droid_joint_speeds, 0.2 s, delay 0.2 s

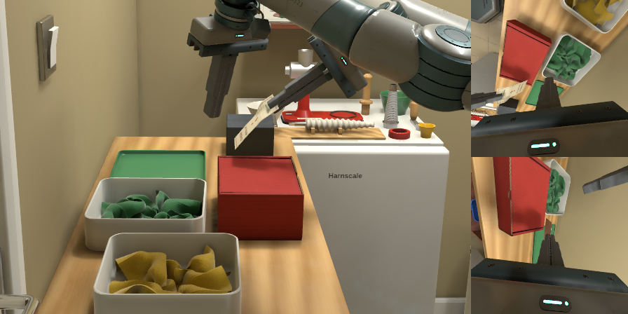R joints 114 48 -97 134 -125 90 4, 632 -235 194, 80 -12 -59, 58 -8 81, 0. L joints 104 -5 -70 39 90 -93 -16, 769 -107 221, 16 -30 -94, 89 46 0, 0. Torso joints 612. Base. Camera 936 1189 544, -15 -94 -30, -99 15 1

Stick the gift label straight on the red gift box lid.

[-0.04, -0.27, 0.02, -0.15, 0.00, 0.07, 0.11, 1.00, 0.00, -0.01, 0.00, 0.00, 0.00, 0.00, 0.00, 1.00, 0.000, 0.000, 0.000, 0.00]
